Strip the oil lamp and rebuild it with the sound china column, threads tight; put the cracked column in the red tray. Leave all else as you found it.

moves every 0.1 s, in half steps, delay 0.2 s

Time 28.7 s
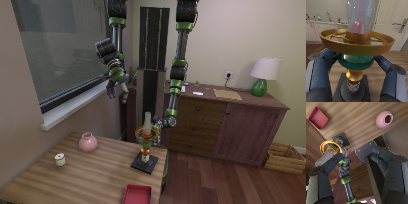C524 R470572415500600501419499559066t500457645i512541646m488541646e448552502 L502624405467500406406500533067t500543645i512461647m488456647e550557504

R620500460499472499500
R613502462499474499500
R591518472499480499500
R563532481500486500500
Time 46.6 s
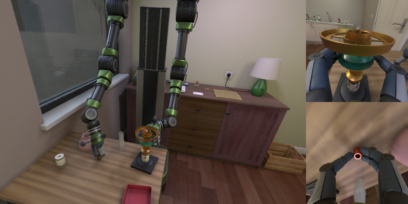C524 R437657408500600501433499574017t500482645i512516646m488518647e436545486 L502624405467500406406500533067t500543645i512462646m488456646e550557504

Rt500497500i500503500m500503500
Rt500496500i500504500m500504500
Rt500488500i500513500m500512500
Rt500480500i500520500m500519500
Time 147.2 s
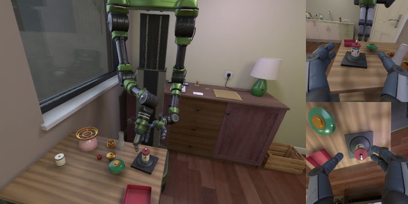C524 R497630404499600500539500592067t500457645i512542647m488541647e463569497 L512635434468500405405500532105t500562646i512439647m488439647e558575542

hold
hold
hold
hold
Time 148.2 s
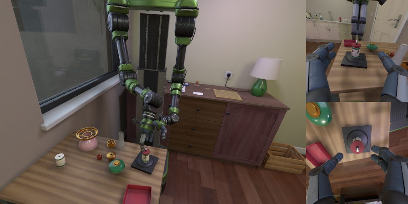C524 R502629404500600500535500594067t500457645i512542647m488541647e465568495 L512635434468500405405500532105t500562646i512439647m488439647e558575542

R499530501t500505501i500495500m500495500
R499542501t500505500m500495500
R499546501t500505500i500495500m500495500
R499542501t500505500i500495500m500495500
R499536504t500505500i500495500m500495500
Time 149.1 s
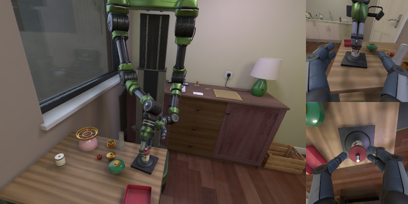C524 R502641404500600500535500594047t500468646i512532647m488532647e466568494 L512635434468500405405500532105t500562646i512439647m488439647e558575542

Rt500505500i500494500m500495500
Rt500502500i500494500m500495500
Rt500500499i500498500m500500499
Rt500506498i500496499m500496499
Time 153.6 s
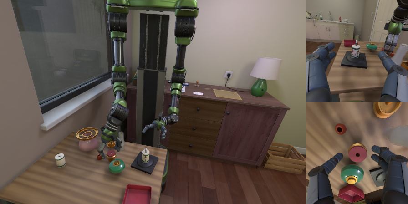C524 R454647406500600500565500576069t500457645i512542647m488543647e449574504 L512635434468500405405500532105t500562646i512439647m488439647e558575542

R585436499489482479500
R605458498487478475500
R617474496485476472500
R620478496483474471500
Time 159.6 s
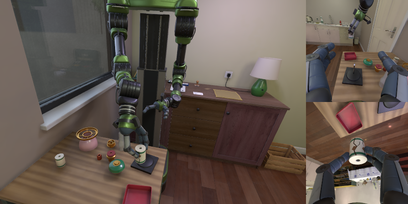C524 R496601355538591482547498588032t500476645i512525646m488525646e462546463 L512600434468500405405500532105t500562646i512439647m488439647e562567560

R499508501 L499498504
hold
hold
hold
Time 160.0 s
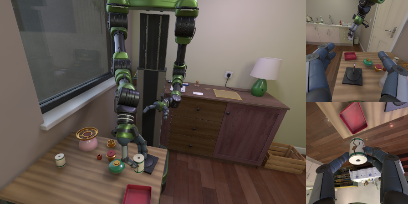C524 R495606352538591481548499588032t500476645i512525646m488525646e462545462 L512600434468500405405500532105t500562646i512439647m488439647e562567560

R499502501 L499502501
R499510501e500508497 L499512501e500514497
R499524504e500524497 L500526503e500528500
R499540504e500538497 L500542503e500542497
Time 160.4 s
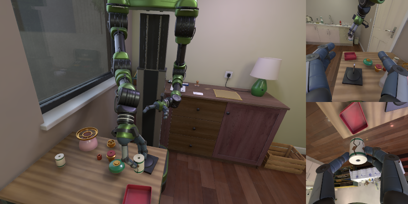C524 R495606352537591481548499588032t500476645i512525646m488525646e462545462 L512600434468500405405500532105t500562646i512439647m488439647e562567560

R500552503e501542496 L500554503e500548497
R499554501e501542496 L499556501e501552496
R499550501e500544497 L499550501e500550497
R499544501e500546497 L499546501e501548499
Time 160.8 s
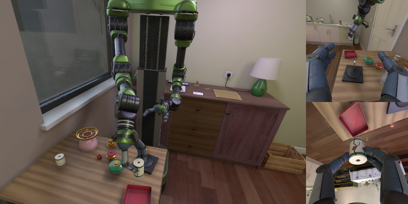C524 R495614352537591481548499588032t500476645i512525646m488525646e462553462 L512609434468500405405500532105t500562646i512439647m488439647e561575559

R499544504e500546497 L499544501e500548500
R499544504e500544497 L499546504e501548499
R499546504e500544497 L500546503e501548499
R499544501e500544497 L499546501e500548500
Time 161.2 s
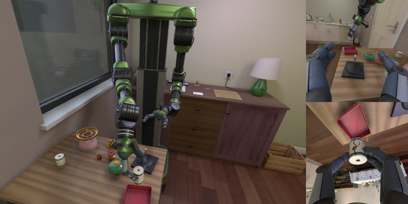C524 R495624352537591481548499588032t500476645i512525646m488525646e462561462 L512618434468500405405500532105t500562646i512439647m488439647e561584559

R499542501e500546497 L499544501e500550500
R499544501e500546497 L499546501e500550500
R500546503e500546497 L500548503e500550500
R500544503e500546497 L500546503e500550500
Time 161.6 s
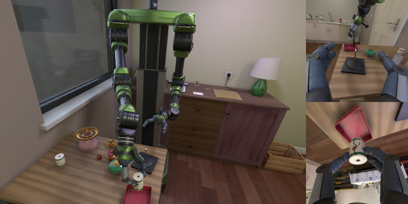C524 R495632352537591481548499588032t500476645i512525646m488525646e462570462 L512626434468500405405500532105t500562646i512439647m488439647e561593559

R500534503e500548500 L499536501e500548503
R499522501e500538500 L499522501e502536504
hold
hold
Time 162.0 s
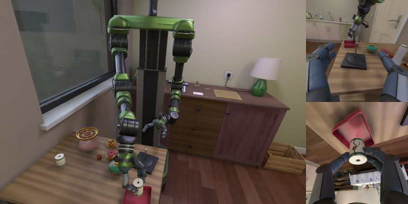C524 R496640352537591481548499588032t500476645i512525646m488525646e462579462 L512634434468500405405500532105t500562646i512439647m488439647e561601560

hold
R499498504
hold
hold
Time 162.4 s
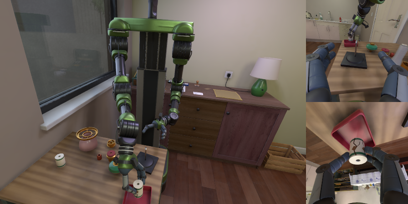C524 R495641352537591481548499588032t500476645i512525646m488525646e462580462 L512635434468500405405500532105t500562646i512439647m488439647e562602560

R499516501501500501500
R499532501
R500544503500500503500
R500544503500500503500
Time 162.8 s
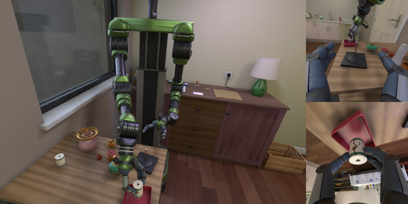C524 R495644352537591481548499588032t500476645i512525646m488525646e462578461 L512635434468500405405500532105t500562646i512439647m488439647e561602560

R500534503
R500522503
R499512504
hold
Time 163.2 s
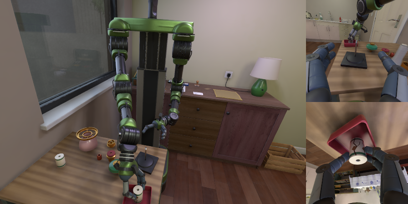C524 R496651352536592481548499588032t500476645i512525646m488525646e463575459 L512635434468500405405500532105t500562646i512439647m488439647e562602560

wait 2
Rt500506499i500495499m500495499 L499500501
Rt500499500i500499500m500499500
Rt500498500i500502500m500502500
Rt500497500i500503500m500503500
Rt500497500i500504500m500504500
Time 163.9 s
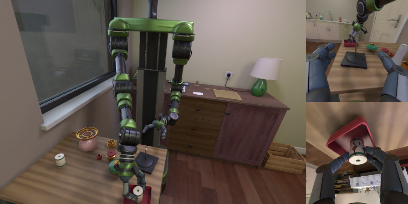C524 R496651353536591481548499588034t500474645i512525646m488526646e463575459 L512635434468500405405500532105t500562646i512439647m488439647e562602560

Rt500492500i500508500m500508500
Rt500489500i500510500m500510500
hold
hold
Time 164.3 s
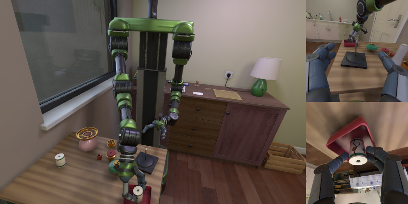C524 R495651353536592481548499588048t500467645i512532646m488533646e463575459 L512635434468500405405500532105t500562646i512439647m488439647e562602560

hold
Ri500502500
hold
R499484501
R499458501
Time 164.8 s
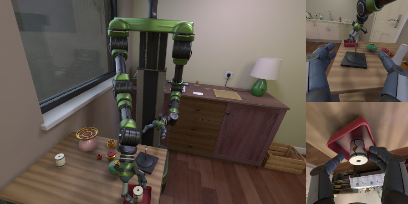C524 R495651353536592481548499588058t500462645i512537646m488537646e463575459 L512635434468500405405500532105t500562646i512439647m488439647e562602560

R494426503
R486400509501502501500
R461406519503508503500
R428438532506514505500
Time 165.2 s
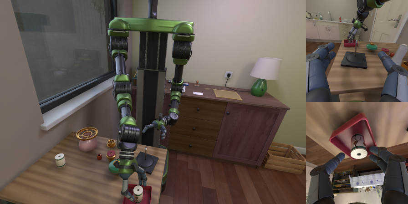C524 R495643352536592481548499588058t500462645i512538646m488538646e462580462 L512635434468500405405500532105t500562646i512439647m488439647e562602560

R400476544509518508500
R386498548510520509500
R382508550510520509500
R382512550510520509500
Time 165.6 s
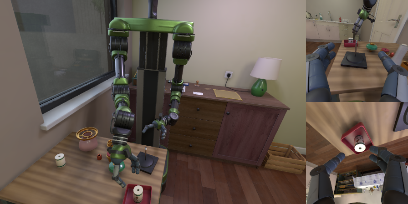C524 R482633358531593482556498583058t500462645i512538646m488538646e456588469 L512635434468500405405500532105t500562646i512439647m488439647e562602560

R382512550510520509500
R383512548510520509500
R383512548510520509500
R385512549512520511500
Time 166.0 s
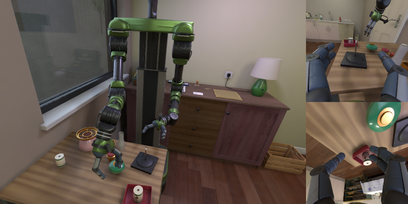C524 R460635367523596484566497575058t500462645i512538646m488538646e449594475 L512635434468500405405500532105t500562646i512439647m488439647e562602560

R384512551512522511500
R384510551510522509500
R382512550510520509500
R383512548510520509500
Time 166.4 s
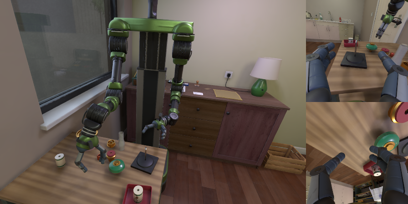C524 R441637375516598488574496567058t500462645i512538646m488538646e444597478 L512635434468500405405500532105t500562646i512439647m488439647e562602560

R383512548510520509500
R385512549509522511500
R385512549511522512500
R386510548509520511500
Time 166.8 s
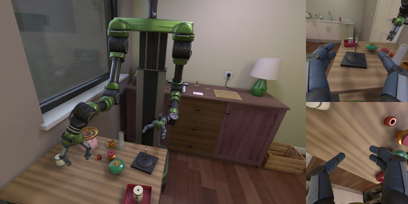C524 R416640385509599493584496555058t500462645i512538646m488538646e437599483 L512635434468500405405500532105t500562646i512439647m488439647e562602560

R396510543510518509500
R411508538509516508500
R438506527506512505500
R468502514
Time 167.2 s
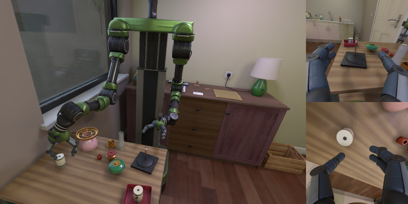C524 R396642393502600498590499544058t500462645i512538646m488538646e431599484 L512635434468500405405500532105t500562646i512439647m488439647e562602560

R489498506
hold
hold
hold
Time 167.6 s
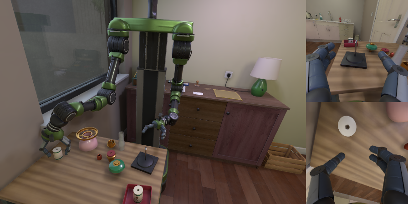C524 R390643395501600500592499540058t500462645i512538646m488538646e430599484 L512635434468500405405500532105t500562646i512439647m488439647e562602560

R492498512500512500500
R484498523500524500500
R476498532500534500500
R475498534500536500500
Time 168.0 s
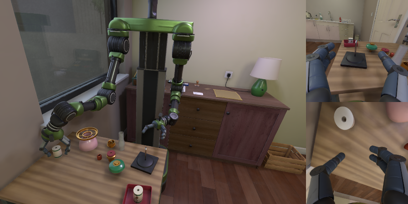C524 R389643396500600500593500536058t500462645i512538646m488538646e430599485 L512635434468500405405500532105t500562646i512439647m488439647e562602560

R473498535500538500500
R473500535501536501500
R473500535501536501500
R476498532501534501500
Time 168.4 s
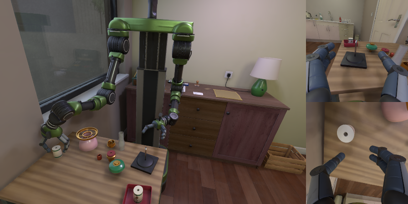C524 R384643402501600500599499514058t500462645i512538646m488538646e428600486 L512635434468500405405500532105t500562646i512439647m488439647e562602560

R485498522500524500500
R493498510
hold
hold
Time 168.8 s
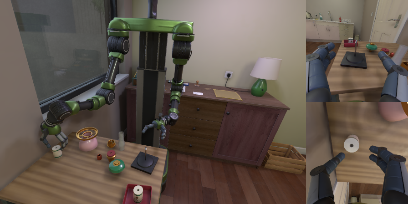C524 R380643407500600500600500496058t500462645i512538646m488538646e427600487 L512635434468500405405500532105t500562646i512439647m488439647e562602560

hold
R496498507503488508500
R492496515508476515500
R488496519512468519500
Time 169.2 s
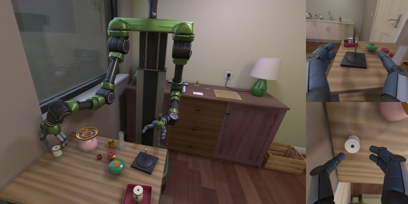C524 R380643407500600500600500496058t500462645i512538646m488538646e427600486 L512635434468500405405500532105t500562646i512439647m488439647e562602560

R490496517512468519500
R494498513509478514500
hold
hold
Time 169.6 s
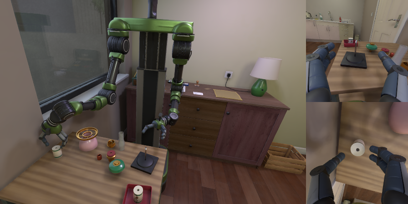C524 R378643410487599507598511516058t500462645i512538646m488538646e430602490 L512635434468500405405500532105t500562646i512439647m488439647e562602560

hold
R500518503t500504500i500496500m500496500
R500538503i500495500m500495500
R500550506t500505500
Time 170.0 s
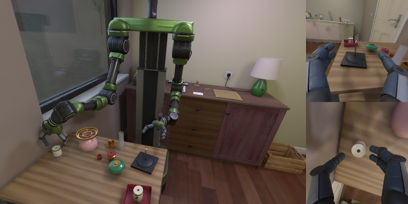C524 R378643410486599507598512517058t500462645i512538646m488538646e430602491 L512635434468500405405500532105t500562646i512439647m488439647e562602560

R500546503t500504500i500495500m500495500
R500530503t500504500i500495500m500495500
R501512501497500500500t500504500i500495500m500495500
Rt500504500i500495500m500495500
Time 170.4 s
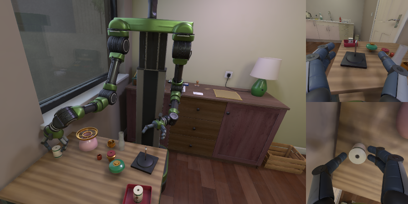C524 R377651411486599507598512517046t500468645i512532646m488531646e430603492 L512635434468500405405500532105t500562646i512439647m488439647e562602560

Rt500504500i500495500m500495500
Rt500504500i500495500m500495500
Rt500504500i500495500m500495500
Rt500504500i500495500m500495500
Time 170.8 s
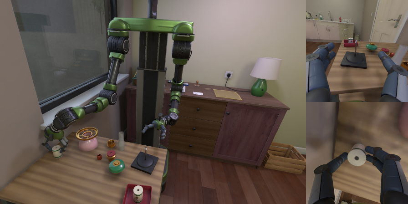C524 R378652411486599506598512517038t500472645i512527646m488527646e430603492 L512635434468500405405500532105t500562646i512439647m488439647e562602560

Rt500499500i500499500m500501500
Rt500504499i500497499m500497499
Rt500510497i500494498m500493498
Rt500514496i500491497m500490497
Rt500510497i500493498m500492498
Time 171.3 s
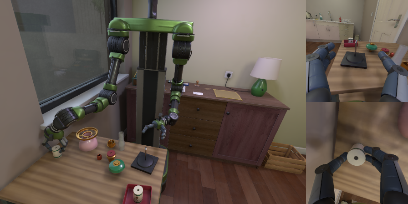C524 R378652411487599506598512517034t500473645i512524647m488525647e430603492 L512635434468500405405500532105t500562646i512439647m488439647e562602560

Rt500510498i500492498m500491498
hold
hold
R499496501 L501496501
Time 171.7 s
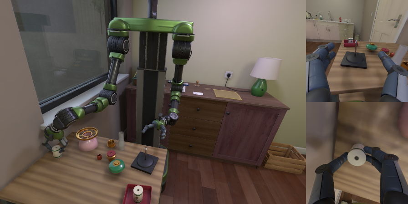C524 R378652411487599506598512517032t500475645i512523646m488524646e430603492 L512635434468500405405500532105t500562646i512439647m488439647e562602560

R500486503e499486499 L501486501e500488500
R501470501e499472499 L501472501e500472500
R501454501e500456497 L500458503e500458500
R501442501t500511496i500491497m500490497e500450497 L500446503e501452501
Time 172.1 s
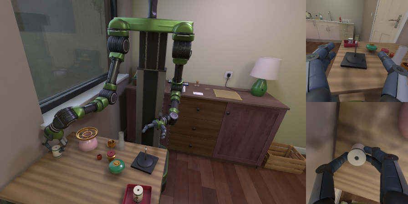C524 R377650411487599506598512517032t500475645i512523646m488524647e430601492 L512633434468500405405500532105t500562646i512439647m488439647e561600560

R501434501t500512496i500490497m500489497e500448497 L500436503e502448504
R501438501e500448497 L501440501e500448503
R501446501t500511497e500448497 L501448501e500450500
R500450503e499450499 L501452501e499452499
